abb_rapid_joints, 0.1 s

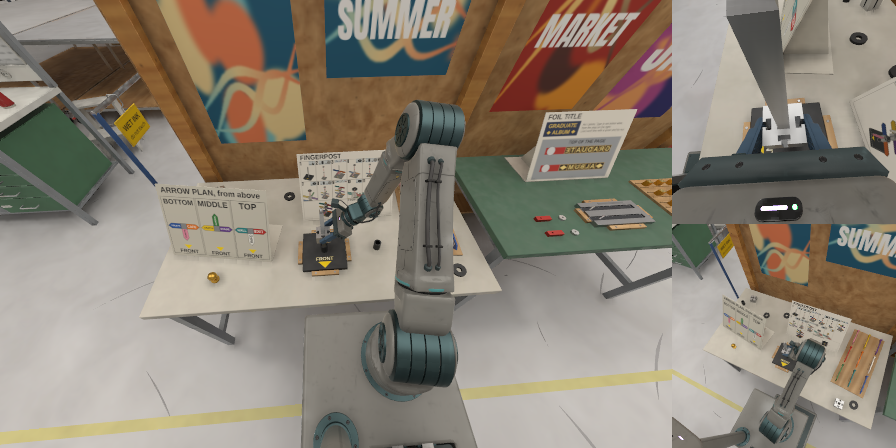R joints 9 47 11 119 70 41 24, 484 168 132, -1 73 -69, 100 1 -1, 52. Torso joints 590. Base. Camera -2 146 833, 60 -3 -80, -6 -100 0
MoveAbsJ [8.7,47.0,11.1,118.8,70.1,41.3,23.6], vmax, fine, tool0;
g_MoveTo 51.8;
Set_torso [589.9];
Set_base [0.0,0.0,0.0];

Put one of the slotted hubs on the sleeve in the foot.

MoveAbsJ [9.5,53.0,11.7,117.1,72.3,39.1,18.6], vmax, fine, tool0;
g_MoveTo 41.8;
